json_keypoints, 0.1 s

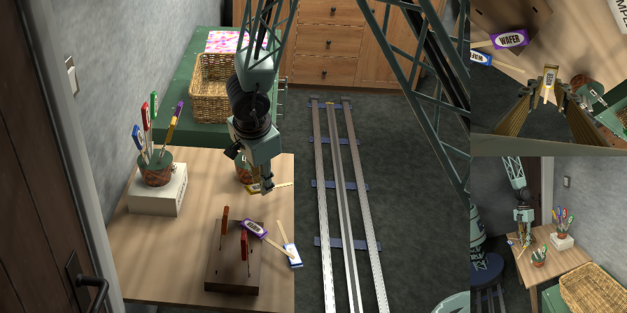R 547 -429 884, -5 -30 -95, 76 -63 16, 31. Base. Camera 303 482 1687, 27 -75 -61, -94 -34 1
{"arm": {"points": [552.4, -393.3, 997.9, 527.4, -413.1, 879.5, 565.8, -444.9, 887.5]}, "base": [0.0, 0.0, 0.000]}

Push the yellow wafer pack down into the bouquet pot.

{"arm": {"points": [529.3, -412.5, 1017.1, 524.0, -421.6, 895.0, 558.9, -454.9, 906.0]}, "base": [-0.1, -0.1, 0.000]}
